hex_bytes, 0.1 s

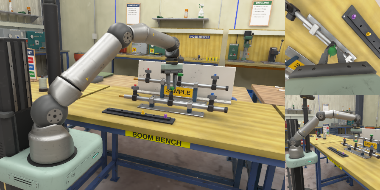R 165 237 1100, 4 99 -9, -89 0 -46, 27. Base. Camera 372, 1 25 97, 100 -4 0

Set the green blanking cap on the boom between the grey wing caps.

8017FE827800800800D39800800800
